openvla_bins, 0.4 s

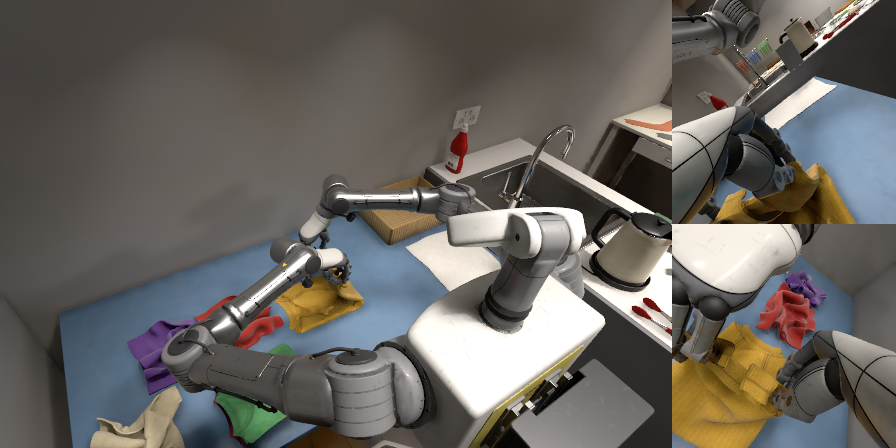R -55 94 1292, 15 67 72, -86 45 -24, 1, tips 18 45 133, 25 61 135, 6 62 136, -11 56 132. L 9 170 1206, 16 66 74, -86 45 -22, 0, tips 18 -47 132, 25 -63 136, 6 -63 136, -11 -57 132. Base. Camera 1081, 5 -75 -66

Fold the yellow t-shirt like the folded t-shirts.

97 153 130 132 133 123 0 128 128 128 128 128 128 128 128 128 128 128 128 97 153 129 131 132 124 0 128 128 128 128 128 128 128 128 128 128 128 128 128 128 128
